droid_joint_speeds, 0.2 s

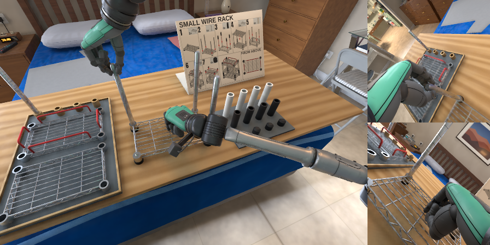R joints 65 28 -82 99 -159 35 -134, 524 99 233, 28 28 -92, 64 66 40, 0, tips 21 44 80, 17 52 126, 6 44 74, -10 40 66, -22 38 60. L joints 134 31 -124 89 93 -103 129, 542 239 444, -1 0 -100, -10 -99 0, 7, tips 16 -36 125, 24 -62 125, 6 -56 125, -10 -40 63, -21 -40 56. Torso joints 232. Base. Head 6 39. Camera 142 8 682, 68 8 -73, 10 -100 -1

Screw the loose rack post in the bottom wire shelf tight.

[-0.01, 0.00, 0.00, -0.01, 0.00, -0.02, 0.00, 1.00, 0.000, 0.000, 0.000, 0.000, -0.005, -0.005, 0.000, 0.000, 0.000, 0.000, 0.000, 0.000, 0.000, 0.000, 0.000, 0.27, 0.63, -0.04, 0.89, -0.69, 0.85, -1.36, 1.00, 0.000, -0.012, -0.006, -0.004, 0.005, -0.005, 0.000, 0.008, -0.001, 0.000, 0.000, -0.005, 0.000, 0.000, 0.000, 0.004, 0.000, 0.000, 0.00, 0.00, 0.00]
